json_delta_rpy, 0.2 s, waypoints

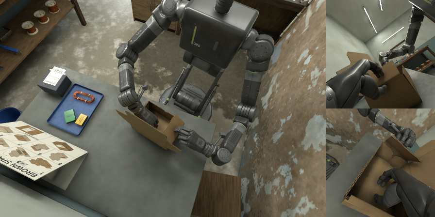R 476 -66 17, -1 0 -100, 5 100 0, 28, tips 16 25 124, 24 69 125, 6 68 125, -10 41 65, -21 39 58. L 467 101 96, 4 -84 -55, -4 55 -84, 28, tips 15 -26 123, 23 -68 125, 6 -69 124, -10 -40 65, -21 -39 59. Base. Camera 724 132 900, -37 -19 -91, -53 85 4

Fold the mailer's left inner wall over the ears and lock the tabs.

{"right": {"position": {"x": 0.1, "y": -0.1, "z": -1.7}, "rotation": {"roll": 0.2, "pitch": 0.3, "yaw": 0.1}, "thumb": {"thumb_x": -0.3, "thumb_y": 0.1, "thumb_z": 0.7}, "index": {"index_x": -0.8, "index_y": -0.8, "index_z": -0.5}, "middle": {"middle_x": 0.0, "middle_y": 0.9, "middle_z": 0.4}, "ring": {"ring_x": -0.1, "ring_y": 0.0, "ring_z": 0.2}, "little": {"little_x": -0.1, "little_y": 0.2, "little_z": 0.1}}, "left": {"position": {"x": 0.8, "y": -3.0, "z": -5.9}, "rotation": {"roll": 10.7, "pitch": 0.1, "yaw": 0.0}, "grip": 0.23, "thumb": {"thumb_x": 0.5, "thumb_y": -4.0, "thumb_z": -0.7}, "index": {"index_x": 0.0, "index_y": 2.0, "index_z": 0.0}, "middle": {"middle_x": 0.0, "middle_y": 0.9, "middle_z": -0.3}, "ring": {"ring_x": -0.8, "ring_y": 0.0, "ring_z": -1.1}, "little": {"little_x": 0.8, "little_y": -0.8, "little_z": -1.6}}, "base": {"forward": -0.1, "left": 0.5, "turn_left": 0.0}}
